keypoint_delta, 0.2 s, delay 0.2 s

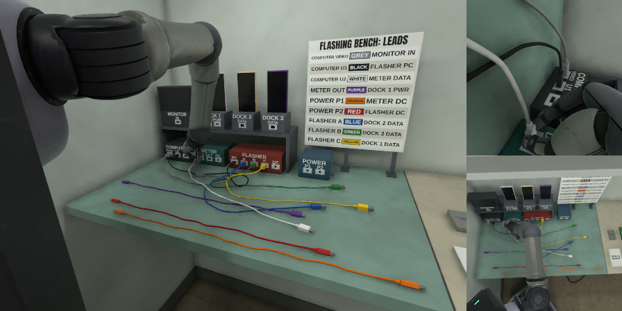R -153 328 943, 31 74 60, -89 -1 46, 2, tips 12 28 104, 14 48 106, 6 37 53, -8 36 47. Base. Camera 362, -2 33 95, 100 5 0

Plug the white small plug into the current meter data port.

R504500506497500502505500497t502521492i503479491r500500500 B500500500
